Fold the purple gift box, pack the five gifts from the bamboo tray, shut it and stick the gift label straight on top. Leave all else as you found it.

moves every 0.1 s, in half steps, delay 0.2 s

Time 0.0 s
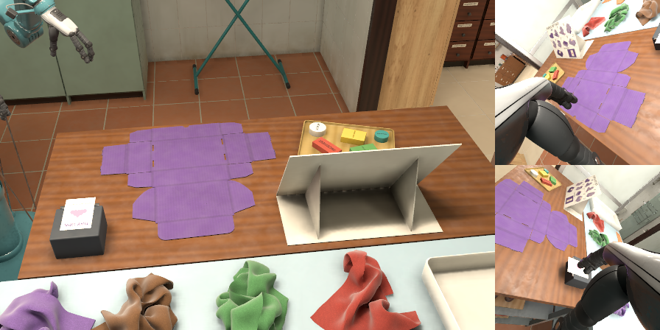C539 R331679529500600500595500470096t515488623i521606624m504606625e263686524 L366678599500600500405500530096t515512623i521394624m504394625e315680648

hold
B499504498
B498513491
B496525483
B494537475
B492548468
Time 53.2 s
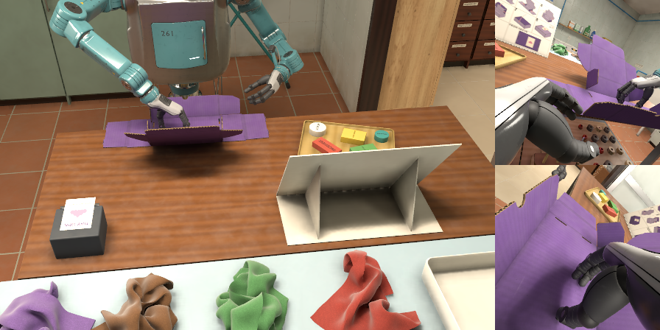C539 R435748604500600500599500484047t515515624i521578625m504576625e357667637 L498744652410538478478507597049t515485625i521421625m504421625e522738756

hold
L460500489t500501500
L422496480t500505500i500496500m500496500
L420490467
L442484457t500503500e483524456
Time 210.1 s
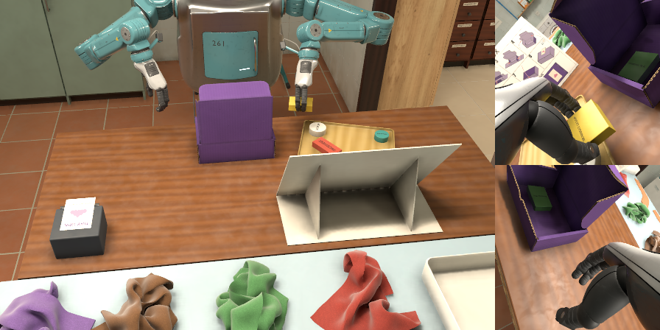C539 R425716599484597521559526423050t515514624i522579625m504579625e368699644 L534724610500600498507502600047t515486624i521424626m504424625e603688663

L393500496500494500500e402516405
L396500486500496500500e399512417
L401500473500496500500e401506432
L412504456502494501500e406502446
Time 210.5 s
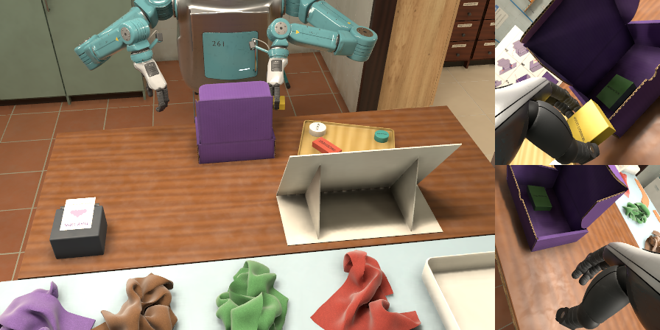C539 R425716599484597521559526423050t515514624i522579625m504579625e368699644 L512724609500600498500502600047t515486624i521424626m504424625e583692642

L440508431502486501500e427500462
L470518413502482501500e445502476
L491546422502484501500e470516493
L499574447500490500500e486532504
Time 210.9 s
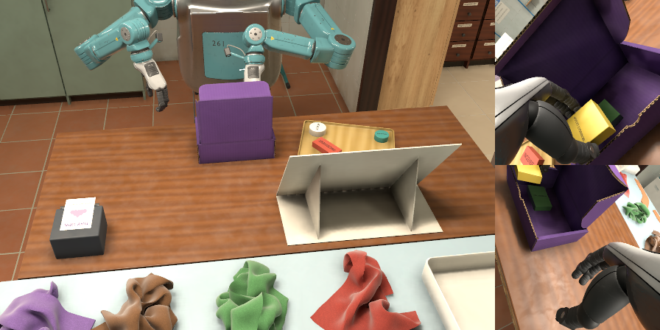C539 R425716599484597521559526423050t515514624i522579625m504579625e368699644 L498726596500600500491500600047t515486624i521424626m504424625e567692634

L503578474e498536508
L503564490
L504538497
L503514499t500487499i500508499m500505499
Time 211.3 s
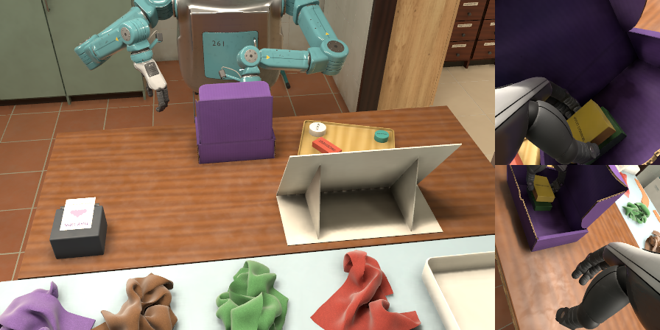C539 R425716599484597521559526423050t515514624i522579625m504579625e368699644 L498739589501600501487500599047t515486624i521424626m504424625e565697634

Lt500496500i500503500m500502500
Lt500501500i500499500m500499500
Lt500501500i500499500m500498500
Lt500501500i500498500m500498500
Lt500502500i500498500m500497500
Lt500505500i500492500m500494500
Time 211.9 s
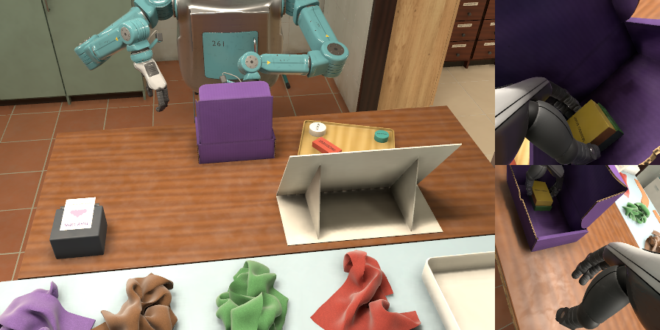C539 R425716599484597521559526423050t515514624i522579625m504579625e368699644 L498742589500600500487500599052t515488625i521422626m504421626e565699635

Lt500505500m500493500
Lt500502500m500495500
hold
hold
hold
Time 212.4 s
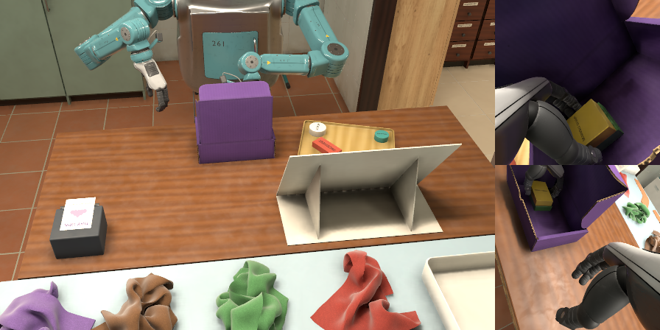C539 R425716599484597521559526423050t515514624i522579625m504579625e368699644 L498742589500600500487500599063t515493625i521415626m504415626e565699635

L500454500
L499412506
L501412535497506501500
L507442570498514499500e529474505
L522466589498518499500e546484516
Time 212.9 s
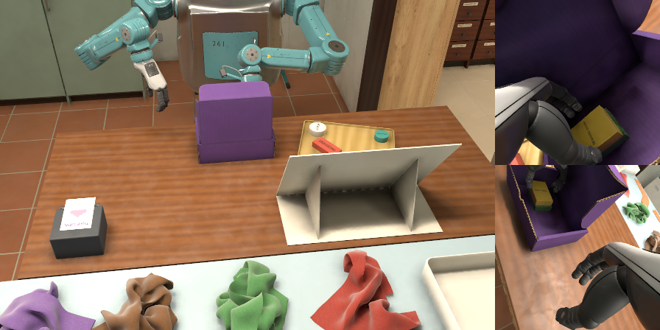C539 R425716599484597521559526423050t515514624i522579625m504579625e368699644 L498731590500600500487500599063t515492625i521415626m504414626e566694634

L538482592500518500500
L568494567500512500500
L597500535
L611502513503506499500
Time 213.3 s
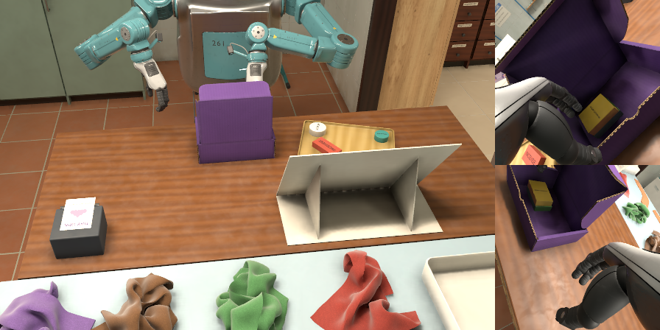C539 R425716599485597521559526423050t515514624i522579625m504579625e368699644 L502724606500600498498502600063t515492625i521415626m504414626e574692637

L611504502503510499500t500501500i500499500m500499500
L596510484503522499500
L579512468503532499500e568478583
L564514455500538500500
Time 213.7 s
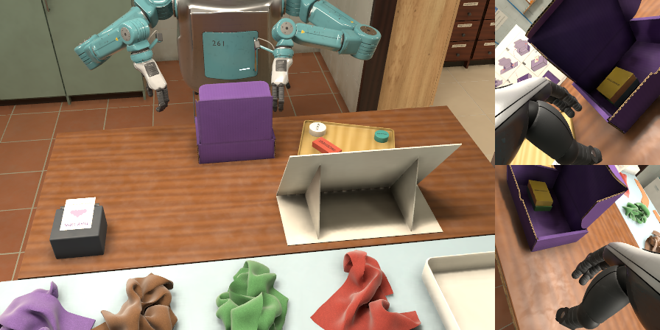C539 R425716599485597521559526423050t515514624i522579625m504579625e368699644 L523724610500600498504502600063t515492625i521414626m504414626e595691653

L554512452500538500500
L551514453500538500500
L551512453500538500500
L551514453500538500500
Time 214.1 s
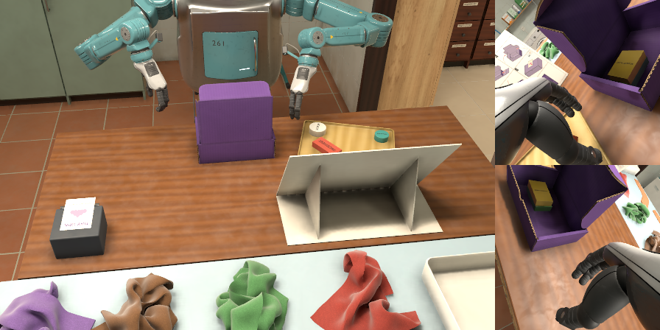C539 R425716599485597521559526423050t515514624i522579625m504579625e368699644 L539727601500600499532501595064t515493625i521414626m504414626e606688668

L548514454500538500500
L548514454498538499500
L548514454498540499500
L549514452501540498500
